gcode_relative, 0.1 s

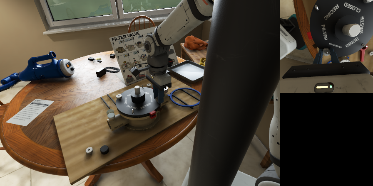R 245 413 126, -1 0 -100, 49 87 0, 25. Base. Camera -214 145 529, 64 51 -57, 56 -82 -10

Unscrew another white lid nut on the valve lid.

G91 G1 X0.0 Y0.0 Z0.0 A0.1 B0.0 C11.3 S13.5
